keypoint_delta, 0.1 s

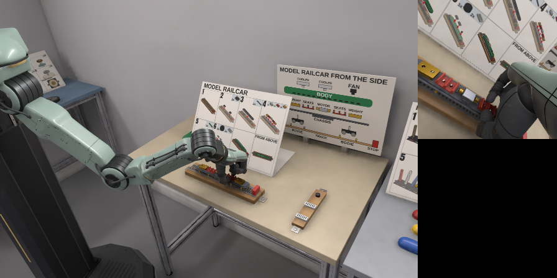R 4 686 870, 2 100 2, 66 -3 75, 7, tips 22 37 128, 24 73 130, 8 54 76, -14 51 68. Base. Camera 723, -6 51 86, 99 12 0

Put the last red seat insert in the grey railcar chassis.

R500500500497501496503501503t500499500i500501500m500500500r500500500 B500500500
